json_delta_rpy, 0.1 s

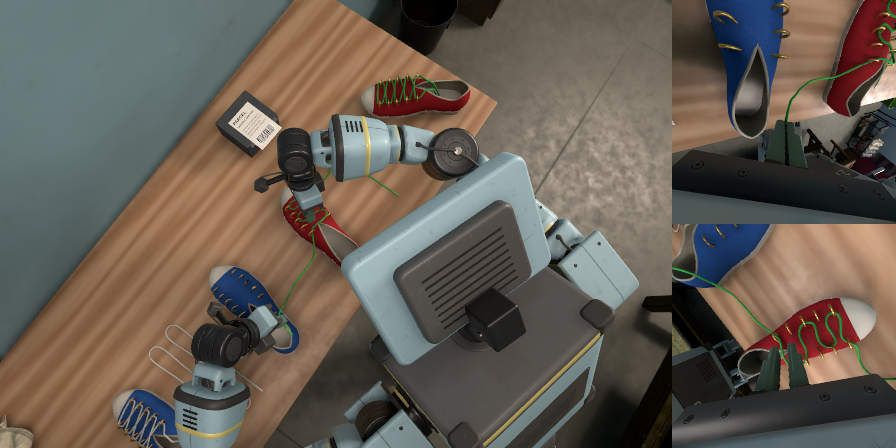R 524 80 129, -38 20 -90, 89 -21 -41, 12. L 376 284 140, -14 -44 -89, 6 -90 44, 2. Base. Camera 321 182 1175, 14 -13 -98, -64 -77 1

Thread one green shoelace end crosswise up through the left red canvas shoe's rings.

{"right": {"position": {"x": 0.2, "y": -0.4, "z": 1.3}}, "left": {"grip": 0.00}}
